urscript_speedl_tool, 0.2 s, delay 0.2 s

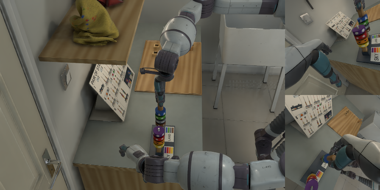R 45 983 1042, -1 94 -33, 1 33 94, 23, tips 22 36 153, 34 79 154, 9 80 155. L -71 1080 757, -15 97 20, 57 25 -78, 119, tips 22 14 152, 30 -130 154, 6 -130 154. Base. Camera 1225, -3 67 74, 100 4 0

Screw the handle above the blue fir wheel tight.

speedl(in_tool([0.000, -0.001, -0.002, 0.00, 0.00, 0.00]), a=5) # right
rq_move(201) # right
set_thumb([-0.001, -0.047, 0.010]) # right
set_index([0.002, 0.020, 0.003]) # right
set_middle([0.000, 0.030, 0.010]) # right
speedl(in_tool([0.000, 0.000, 0.000, 0.00, 0.00, 0.00]), a=5) # left
rq_move(0) # left
set_thumb([0.000, 0.000, 0.000]) # left
set_index([0.000, 0.000, 0.000]) # left
set_middle([0.000, 0.000, 0.000]) # left
set_base([0.000, 0.000, 0.00])
